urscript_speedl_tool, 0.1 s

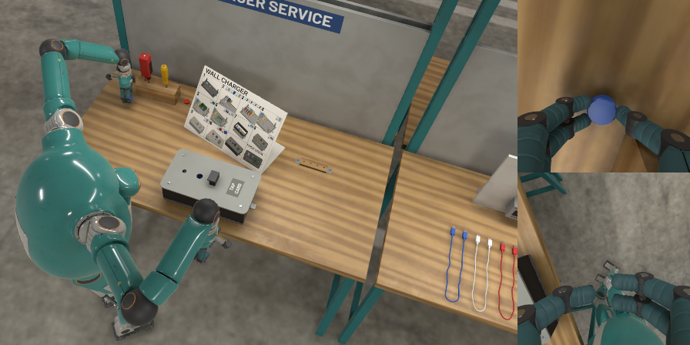R -48 1417 704, 0 100 0, -48 1 -87, 15, tips 0 -17 129, 12 15 130, -12 15 130. L -457 1712 1606, 1 100 -1, 6 1 100, 26, tips 0 21 145, 12 -22 146, -12 -21 146. Base. Camera 1737, 6 81 58, 100 -8 0

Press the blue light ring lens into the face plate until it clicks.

speedl(in_tool([0.000, 0.000, 0.000, 0.00, 0.00, 0.00]), a=5) # right
rq_move(225) # right
set_thumb([0.000, 0.000, 0.000]) # right
set_index([0.000, 0.000, 0.000]) # right
set_middle([0.000, 0.000, 0.000]) # right
speedl(in_tool([-0.018, -0.088, -0.101, 0.00, 0.00, 0.17]), a=5) # left
rq_move(233) # left
set_thumb([0.000, 0.000, 0.000]) # left
set_index([0.000, 0.000, 0.000]) # left
set_middle([0.000, 0.000, 0.000]) # left
set_base([0.000, 0.000, 0.00])
